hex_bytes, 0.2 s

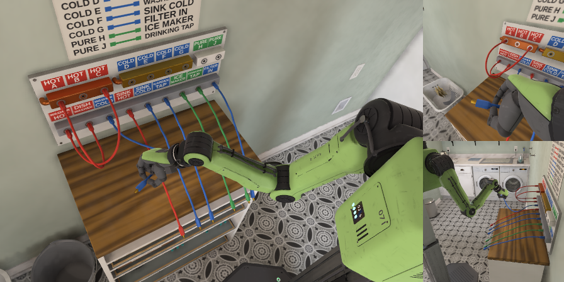R -77 822 446, -22 92 -33, -73 7 68, 0, tips 17 37 106, 19 53 108, 7 45 62, -10 43 56. Base. Camera 1904, 10 80 59, 99 -13 0

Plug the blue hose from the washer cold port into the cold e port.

7B28DA62E76B950AA5FFF800800800800800800800800800800800800800800800
